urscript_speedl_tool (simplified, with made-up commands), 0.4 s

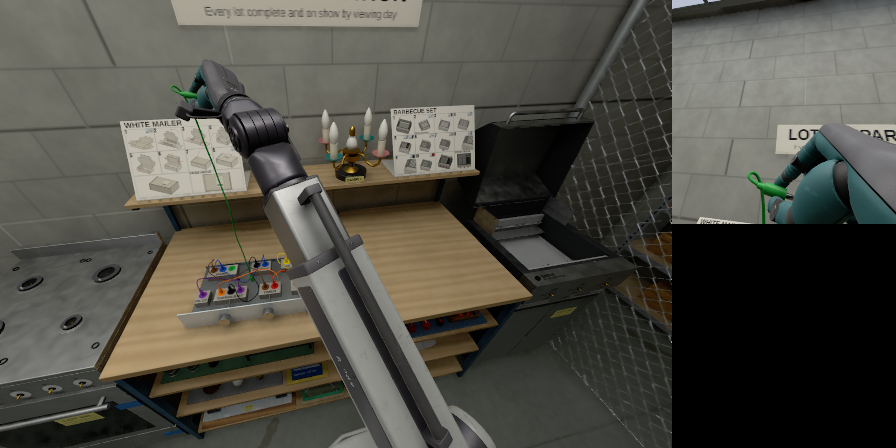R -281 91 535, -79 35 50, 4 -79 61, 0, tips 14 37 122, 17 59 122, 7 33 70, -8 29 65, -17 31 56. Base. Camera 825, 0 61 79, 100 0 0

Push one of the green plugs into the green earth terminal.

speedl(in_tool([0.000, 0.000, 0.000, 0.00, 0.00, 0.00]), a=5)
rq_move(255)
set_thumb([0.000, 0.000, 0.000])
set_index([0.000, 0.000, 0.000])
set_middle([0.000, 0.000, 0.000])
set_ring([0.000, 0.000, 0.000])
set_little([0.000, 0.000, 0.000])
set_base([0.000, 0.000, 0.000])
